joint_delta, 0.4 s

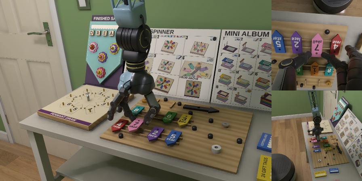R joints 32 71 4 100 -16 9 -98, 585 -281 50, 1 2 -100, 12 99 3, 30, tips 0 -29 176, 30 99 174, 0 24 178, -30 99 174. Torso joints 817. Camera -135 -589 495, 84 36 -40, 36 -93 -8

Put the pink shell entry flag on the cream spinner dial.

R426452511535476524427485t500505499i500496502m500492498r500496502 T501
